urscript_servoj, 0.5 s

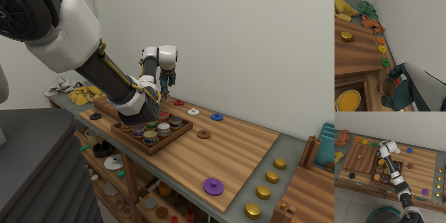R joints 32 17 78 19 -73 -5, 602 -354 117, 0 0 -100, 100 3 0, 43, tips 15 16 124, 24 74 125, 7 74 125, -10 42 56, -22 42 51. Torso joints 400. Base. Camera -259 -351 456, 89 -1 -45, -3 -100 -3
servoj([0.5664, 0.3001, 1.3639, 0.3253, -1.2780, -0.0934])
rq_move(141)
set_thumb([0.015, 0.016, 0.124])
set_index([0.024, 0.074, 0.125])
set_middle([0.007, 0.074, 0.125])
set_ring([-0.010, 0.042, 0.056])
set_little([-0.022, 0.042, 0.051])
set_torso([0.400])
set_base([0.000, 0.000, 0.0000])

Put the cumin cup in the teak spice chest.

servoj([0.3063, 0.1787, 1.8120, 0.2303, -1.4580, -0.0498])
rq_move(181)
set_thumb([0.017, 0.037, 0.120])
set_index([0.023, 0.064, 0.123])
set_middle([0.006, 0.063, 0.122])
set_ring([-0.011, 0.042, 0.056])
set_little([-0.021, 0.041, 0.052])
